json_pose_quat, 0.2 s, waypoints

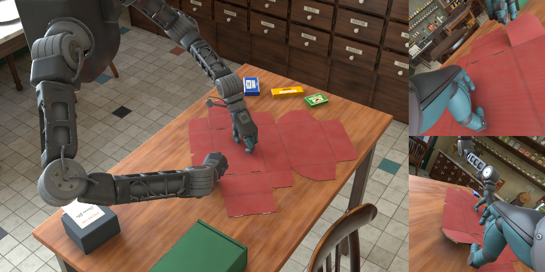R 415 -183 848, 7 34 -94, 17 92 35, 29, tips 15 16 107, 16 77 107, 6 44 74, -10 40 66. L 484 9 799, 1 0 -100, -64 77 0, 26, tips 16 -18 107, 16 -74 107, 6 -44 74, -10 -40 66. Base. Camera 597 -1230 1914, -15 75 -65, 99 16 -5
{"right": {"position": [0.415, -0.183, 0.848], "rotation": [0.021, 0.089, 0.980, 0.176], "gripper": 0.029, "thumb": [0.015, 0.016, 0.107], "index": [0.016, 0.077, 0.107], "middle": [0.006, 0.044, 0.074], "ring": [-0.010, 0.040, 0.066]}, "left": {"position": [0.484, 0.009, 0.799], "rotation": [0.005, -0.341, 0.940, -0.001], "gripper": 0.026, "thumb": [0.016, -0.018, 0.107], "index": [0.016, -0.074, 0.107], "middle": [0.006, -0.044, 0.074], "ring": [-0.010, -0.040, 0.066]}, "base": [0.000, 0.000, 0.000]}

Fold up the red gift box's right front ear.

{"right": {"position": [0.410, -0.154, 0.858], "rotation": [0.015, 0.090, 0.982, 0.168], "gripper": 0.026, "thumb": [0.018, 0.018, 0.106], "index": [0.016, 0.076, 0.107], "ring": [-0.010, 0.041, 0.066]}, "left": {"position": [0.480, 0.011, 0.782], "rotation": [0.002, -0.341, 0.940, 0.002], "gripper": 0.029, "thumb": [0.014, -0.017, 0.107], "index": [0.015, -0.082, 0.110]}}
